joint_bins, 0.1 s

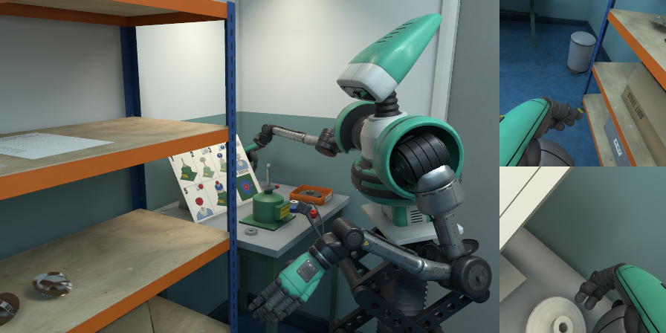R joints 19 68 19 50 65 -60 -16, 420 -781 85, 0 0 -100, 86 -51 0, 44, tips 15 17 124, 24 76 125, 6 76 125, -10 41 66, -21 39 60. L joints -18 5 21 144 15 -70 67, 415 303 76, 53 -47 -71, -53 -83 16, 96, tips 15 12 123, 21 -106 124, 4 -106 125, -13 -107 122, -28 -104 102. Torso joints 205. Base. Camera 488 1128 569, -4 -97 -24, -100 4 0

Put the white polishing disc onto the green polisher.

128 128 128 128 128 128 128 118 128 128 128 128 128 128 128 128 128 128 128 128 128 128 128 128 128 128 128 128 128 128 255 128 128 128 128 128 128 128 128 128 128 128 128 128 128 128 128 128 128 128
